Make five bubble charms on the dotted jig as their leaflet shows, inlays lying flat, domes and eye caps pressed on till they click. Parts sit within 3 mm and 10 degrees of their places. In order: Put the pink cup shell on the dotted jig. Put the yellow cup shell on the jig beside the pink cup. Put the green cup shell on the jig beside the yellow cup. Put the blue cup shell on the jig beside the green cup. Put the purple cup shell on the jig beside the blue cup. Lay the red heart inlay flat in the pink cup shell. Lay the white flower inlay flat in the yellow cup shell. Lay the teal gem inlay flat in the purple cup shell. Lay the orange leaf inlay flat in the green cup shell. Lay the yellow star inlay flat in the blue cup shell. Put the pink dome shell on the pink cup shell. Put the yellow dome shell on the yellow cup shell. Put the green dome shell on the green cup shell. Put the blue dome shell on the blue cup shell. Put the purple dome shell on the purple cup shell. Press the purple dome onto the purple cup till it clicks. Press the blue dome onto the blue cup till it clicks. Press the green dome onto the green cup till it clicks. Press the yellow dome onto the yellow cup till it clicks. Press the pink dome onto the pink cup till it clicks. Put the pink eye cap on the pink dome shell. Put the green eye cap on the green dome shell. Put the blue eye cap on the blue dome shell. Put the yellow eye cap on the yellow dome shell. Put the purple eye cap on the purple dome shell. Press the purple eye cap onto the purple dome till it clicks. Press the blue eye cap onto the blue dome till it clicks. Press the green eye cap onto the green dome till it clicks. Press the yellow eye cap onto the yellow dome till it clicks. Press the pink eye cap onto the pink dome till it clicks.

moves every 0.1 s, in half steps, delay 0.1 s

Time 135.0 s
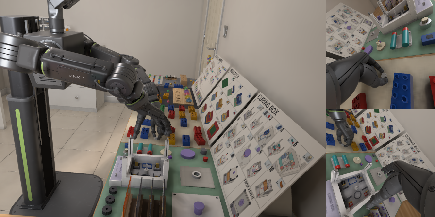C521 R496584419500600500588500548081t513490603i518589604m503590605r489590602l476588586e404531417 L502623488500600500438500578008t512476605i513448605m506463562r492466556l482467550e459568575

Lt500492499i501506500
Lt501495498i501504498m500500499r500500499
Lm500500498r500500498l501500499
Ll501500498
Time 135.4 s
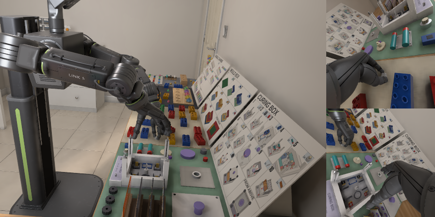C521 R496584419500600500588500548081t513490603i518589604m503590605r489590602l476588586e404531417 L502623488500600500438500578005t512474605i513449606m506463562r492466555l482467550e459568575

Lm500501498
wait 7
L498500502
L498496502
L498494502
